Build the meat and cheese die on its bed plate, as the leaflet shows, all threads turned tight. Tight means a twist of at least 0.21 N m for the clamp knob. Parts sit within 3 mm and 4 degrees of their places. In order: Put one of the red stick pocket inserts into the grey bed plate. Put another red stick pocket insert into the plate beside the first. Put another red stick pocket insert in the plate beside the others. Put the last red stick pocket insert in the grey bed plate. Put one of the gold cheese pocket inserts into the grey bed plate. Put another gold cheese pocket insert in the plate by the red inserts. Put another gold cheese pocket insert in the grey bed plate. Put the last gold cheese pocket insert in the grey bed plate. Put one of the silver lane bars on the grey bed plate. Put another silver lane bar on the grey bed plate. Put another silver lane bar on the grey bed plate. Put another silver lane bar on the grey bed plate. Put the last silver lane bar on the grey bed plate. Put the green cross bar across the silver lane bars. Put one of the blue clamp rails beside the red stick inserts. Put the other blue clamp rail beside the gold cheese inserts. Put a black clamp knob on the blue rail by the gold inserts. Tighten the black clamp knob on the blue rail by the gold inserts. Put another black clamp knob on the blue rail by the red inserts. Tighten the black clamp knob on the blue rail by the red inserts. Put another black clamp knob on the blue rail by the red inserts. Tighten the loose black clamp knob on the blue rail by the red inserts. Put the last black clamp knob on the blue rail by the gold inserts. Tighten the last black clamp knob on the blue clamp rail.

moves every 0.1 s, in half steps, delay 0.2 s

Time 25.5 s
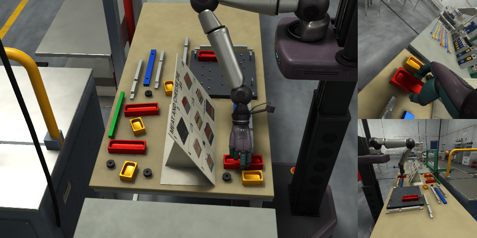C544 R548793498500600500496500400042t515517625i524574625m506575625r490540566l478539559e517679582

R502452501t502529492m499484495r500500497
R502418501r500500497l500500498
R498394506i498485497r500500497l500500498
R483396525500502500500
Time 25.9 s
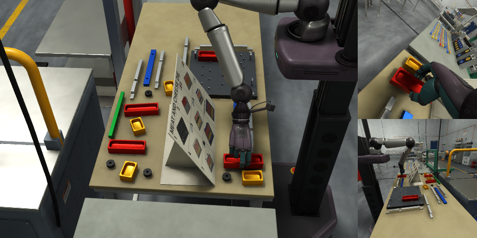C544 R548790498500600500496500400040t515519624i524574625m506574625r490540562l479540555e517676581

R471418554500504500500r500501497l500501498e534404562
R476452591
R490478617
R507492631r499501499l500501499
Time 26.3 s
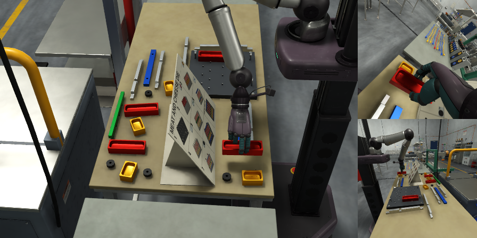C544 R546774502500600500495500400040t515519624i524574626m506574625r490540559l479540553e520658584

R517498635
R521498636
R521498636m500485496r500501499l500500499
R521498636500498500500
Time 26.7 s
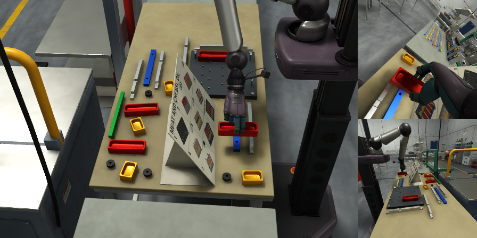C544 R545772522500600500494500400040t515519624i524574626m506574625r490541557l478542552e530654607

R521498636
R520498635
R514500635
R504500634e617476555
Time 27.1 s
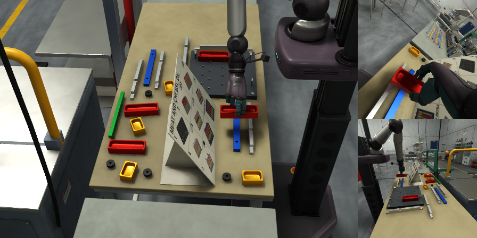C544 R548772546500600499495499400040t515519624i524574626m507574626r490542556l478542551e548651628

R496498635e606472540
R484498633e590478528
R474498632501502498500e578488523
R467498631e564496519
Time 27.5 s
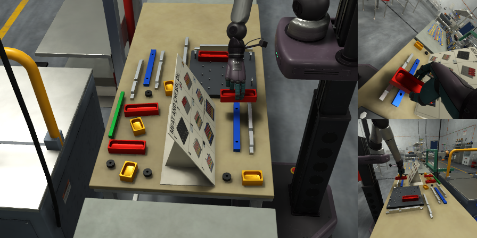C544 R549772569500600499495499400040t515519624i524574626m507574626r490542556l478542551e570647640

R463498630e549502514
R461498629502502501500e538506512
R461498629502504501500
R461498629
